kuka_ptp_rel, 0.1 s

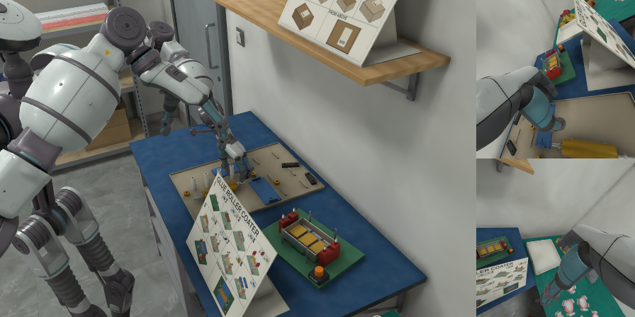R joints 105 38 -60 109 70 -106 61, 637 -106 645, 0 1 -100, 100 0 0, 119, tips 21 -14 152, 30 130 154, 6 130 155. L joints 73 89 -92 125 49 -36 36, 490 400 157, 1 2 -100, -94 33 0, 59, tips 21 -18 153, 29 -98 155, 6 -98 155. Torso joints 561. Base. Camera 1058 -808 1118, -34 76 -56, 92 38 -6

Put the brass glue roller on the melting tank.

L: PTP_REL {A1 -0.29, A2 0.72, A3 -0.10, A4 -0.14, A5 2.55, A6 1.33, A7 -4.04}
L: GRIP(53.8)
L: SET_thumb({thumb_x 0.0, thumb_y 8.2, thumb_z 1.0})
L: SET_index({index_x 0.0, index_y -6.0, index_z 1.0})
L: SET_middle({middle_x 0.0, middle_y -2.7, middle_z 1.0})
